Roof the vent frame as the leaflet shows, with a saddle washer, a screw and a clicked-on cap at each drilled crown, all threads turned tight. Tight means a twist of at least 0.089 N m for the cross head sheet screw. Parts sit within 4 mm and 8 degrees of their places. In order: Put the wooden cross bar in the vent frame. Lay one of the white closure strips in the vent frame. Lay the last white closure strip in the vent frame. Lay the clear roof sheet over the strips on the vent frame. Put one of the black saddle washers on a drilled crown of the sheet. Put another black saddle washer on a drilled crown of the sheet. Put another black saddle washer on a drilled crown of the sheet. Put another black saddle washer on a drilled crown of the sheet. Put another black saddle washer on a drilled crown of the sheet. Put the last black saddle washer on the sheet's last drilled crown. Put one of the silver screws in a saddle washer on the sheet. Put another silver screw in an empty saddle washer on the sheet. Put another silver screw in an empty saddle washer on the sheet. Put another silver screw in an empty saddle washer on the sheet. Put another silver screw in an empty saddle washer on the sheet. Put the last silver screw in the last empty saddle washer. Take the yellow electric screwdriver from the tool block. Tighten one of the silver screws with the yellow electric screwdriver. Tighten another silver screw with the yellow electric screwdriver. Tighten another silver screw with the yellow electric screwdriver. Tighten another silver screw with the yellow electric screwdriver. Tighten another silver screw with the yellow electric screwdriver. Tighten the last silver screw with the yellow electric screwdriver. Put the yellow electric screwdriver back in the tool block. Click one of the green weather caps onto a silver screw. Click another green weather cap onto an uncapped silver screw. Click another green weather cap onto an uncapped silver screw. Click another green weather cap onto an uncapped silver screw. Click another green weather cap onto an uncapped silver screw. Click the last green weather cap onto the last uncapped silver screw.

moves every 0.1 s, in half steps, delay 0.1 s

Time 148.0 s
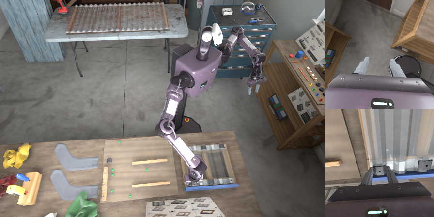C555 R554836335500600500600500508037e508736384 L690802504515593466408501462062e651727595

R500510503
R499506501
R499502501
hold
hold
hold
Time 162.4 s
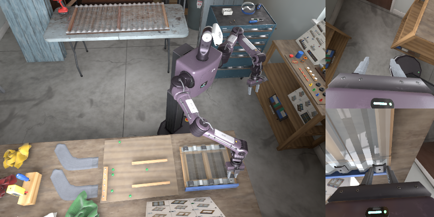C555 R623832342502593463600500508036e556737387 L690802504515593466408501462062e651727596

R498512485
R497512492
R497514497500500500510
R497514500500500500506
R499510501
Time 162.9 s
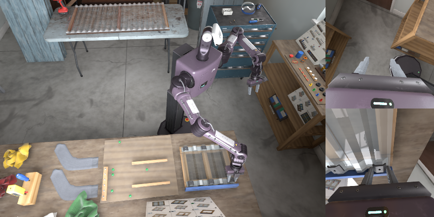C555 R623836339502593463600501508036e558739388 L690802504515593466408501462062e651727596

R497504500
hold
hold
hold
hold
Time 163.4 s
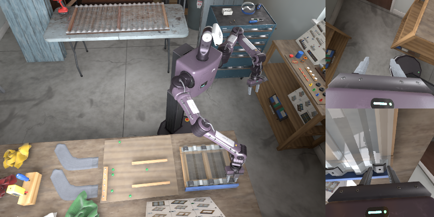C555 R623838339502593462600501508042e558740389 L690802504515593466408501462062e651727596

hold
R497486500
R496472502500500500477
R493454502
R485446505501502499500
R451462509503514494500
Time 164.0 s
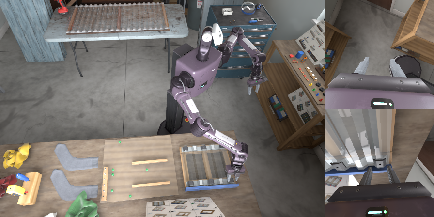C555 R622830339503593462600500508038e556737387 L690802504515593466408501462062e651727596

R417484516504526493500
R397496519505532491500e413490479
R396498521507534490500
R395500522507534490500
R396500524507532490500
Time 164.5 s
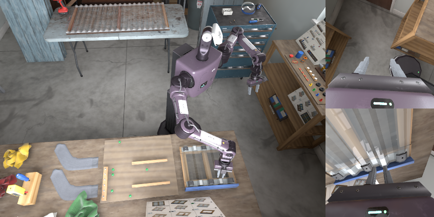C555 R599827344501594466598493482019e534732382 L690802504515593466408501462062e651727596

R395500522508532491500
R396500521508532491500
R398500522505532491500
R396500524505534491500
R395500522505534491500
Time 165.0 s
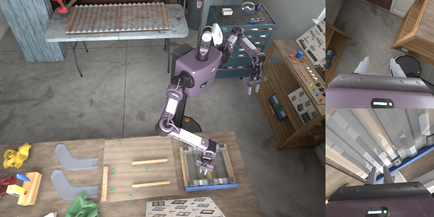C555 R571827350500596471587486452019e507732384 L690802504515593466408501462062e651727596

R398500522507532490500
R399500521507532490500
R398500522505532491500
R398498522505532491500
R398498522507532490500
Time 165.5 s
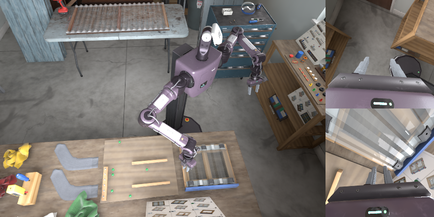C555 R543827356500597476566482427019e482731397 L690802504515593466408501462062e651727595

R398498522507534490500
R399498524507534490500e442494572 Le506500500
R400500522505532491500e446494573
R399500524505532491500e455492575
R398498522507532490500e462490574
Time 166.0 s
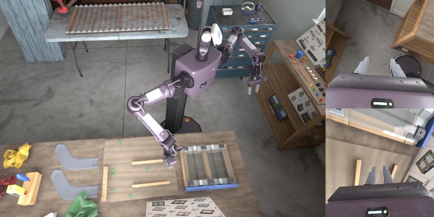C555 R515827361503598482538482409019e464728417 L690802504515593466408501462062e651727595

R398500522507532490500e467496573
R400498522505532491500
R400498522505534491500
R399498521505534491500
R399498521505532491500
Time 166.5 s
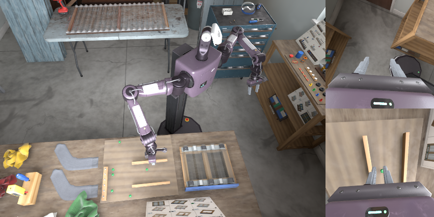C555 R487827367507599486506485401019e456725436 L690802504515593466408501462062e651727595

R398498522505532491500e490502546
R399498524507532490500
R399500524507532490500
R399500524505534491500
R400498522505534491500
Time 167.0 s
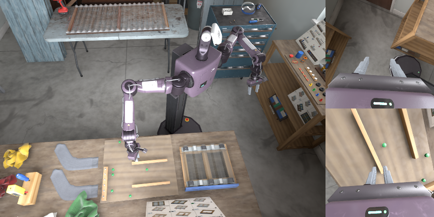C555 R459827373512599488475492404019e454725447 L690802504515593466408501462062e652727595

R402496521505532491500
R409498519504530493500e501512496
R419498517504526493500 Le501508501
R441498514503518494500
R465498508503512497500
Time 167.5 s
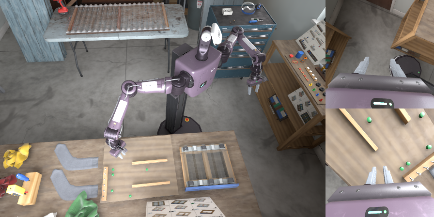C555 R435826378517598489448499414019e454726446 L690802504515593466408501462062e652727595

R485498505
hold
hold
hold
hold
hold
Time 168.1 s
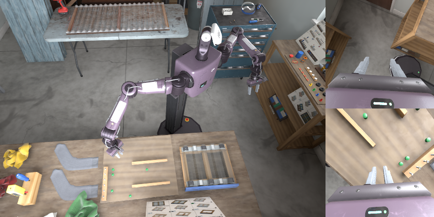C555 R432826378517598489445500416019e454727445 L690802504515593466408501462062e651728595

R503498503
hold
hold
hold
B498497502
B491489506
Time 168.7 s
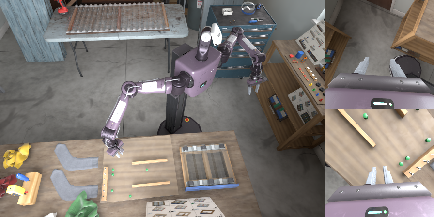C555 R432826378517598489445500416019e454727445 L690802504515593466408501462062e651728595

B481478512
R492504500 B472468517
B467461521
B464457523
B463456524
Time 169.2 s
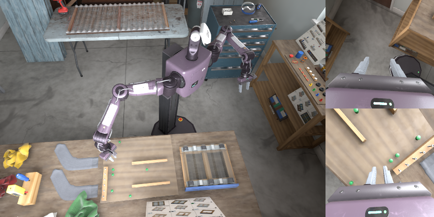C555 R419826371518598490450500413019e440727439 L669802512517593467410501457062e629728599

B466459523
B472466519
B479475514
B488486508
hold
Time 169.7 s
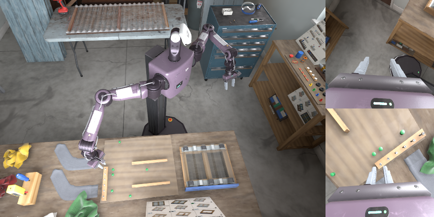C555 R404827359519598491457500410019e419726429 L644801518520593468413502450062e596728603

hold
R507496501
hold
hold
hold
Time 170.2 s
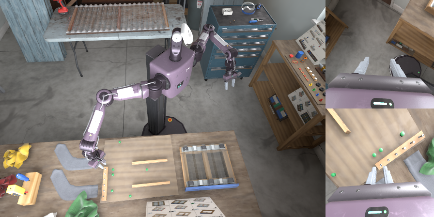C555 R406826359519598491457500410019e418727428 L645802518520593468413501450062e594728603

hold
hold
hold
R504504501
R503512500
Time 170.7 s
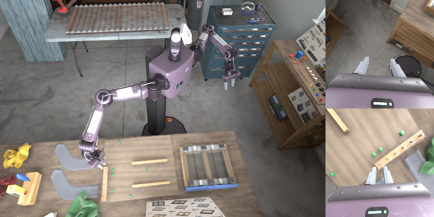C555 R405826359519598491457500410019e418727428 L645802518520593468413501450062e594728603

R504524498
R507530498
R507524498
R506516500
hold
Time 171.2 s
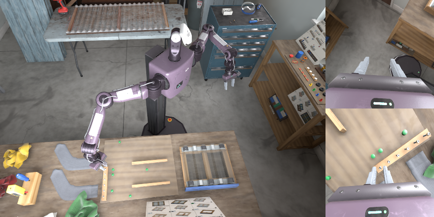C555 R407833359519598491457500410019e419729426 L644802518520593468413501450062e594728603

R501500501
hold
hold
R499506501
R497512503
R497514503
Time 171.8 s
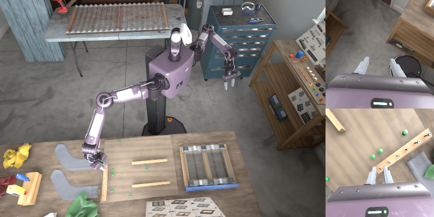C555 R407834358519598491457500410019e419730426 L644802518520593468413501450062e594728603

R497514503
R499514501
R501512501
hold
R499500501
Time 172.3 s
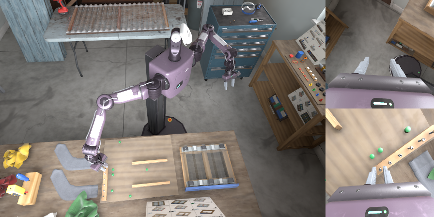C555 R407838359519598491457500410019e419732425 L644802518520593468413501450062e594728603

R499498501499500501480
hold
hold
hold
hold
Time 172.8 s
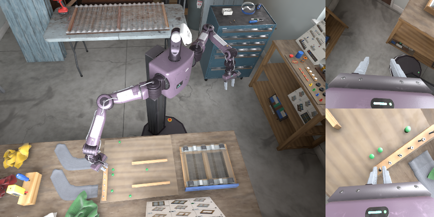C555 R406838359518598491457500410008e419732425 L644802518520593468413501450062e594728603

hold
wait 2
R500486503
R500472503
R500456503
R504444501
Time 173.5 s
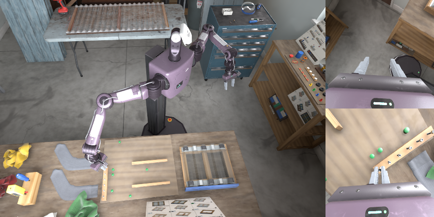C555 R406834359518598491457499410008e418729427 L644802518520593468413501450062e594728603

R520434505
R543436510
R571458517e489492544
R594486522e492512541
R604498523e493514534
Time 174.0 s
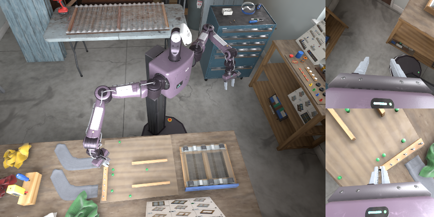C555 R415821361518598491457499410008e417724434 L644802518520593468413501450062e594728603

R606500522
R606500522
R604500523
R604498523500500497500
R604498523e501514493
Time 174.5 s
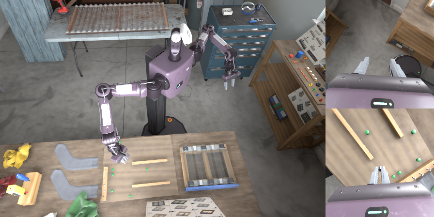C555 R444821367518598491457499410008e416727440 L645802518520593468413501450062e594728603

R601500523e502516483
R603500522e505514472
R604500523e508512459
R603498522e512510449
R603498522e516512441
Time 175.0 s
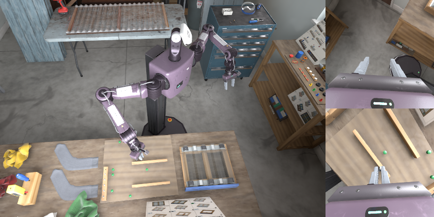C555 R473821373518598491457499410008e417731434 L645802518520593468413501450062e594728603

R601500523e522510433
R601500523e532508421
R601500523
R603498522
R603498524
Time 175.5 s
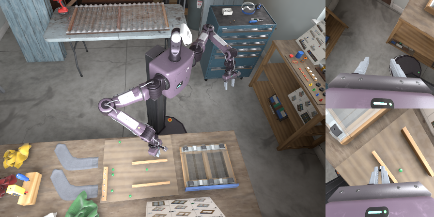C555 R502821378518598491457499410008e424733414 L645802518520593468413501450062e594728603

R601498523
R601498523
R601498523
R603498522
R603498522e623480432
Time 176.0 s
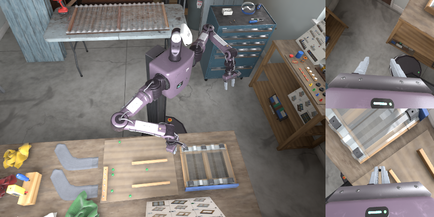C555 R530821384519598491457500410008e447729387 L645802518520593468413501450062e594728603

R604498523
R601498523
R600498525500498500500
R601498523
R601498523e615494497
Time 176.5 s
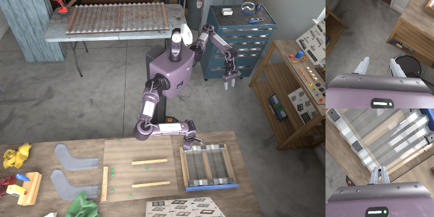C555 R562821391518598491457499410008e488726374 L645802518520593468413501450062e594728603

R600498522e612498506
R601496520e607502514
R600500522e604502523
R601498520
R601496520
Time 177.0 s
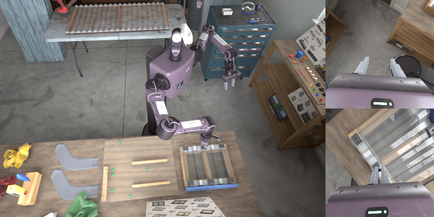C555 R591821397518598491457499410008e517726379 L645802518520593468413501450062e594728603

R599498523
R593498521
R580498517
R554504512
R530506506
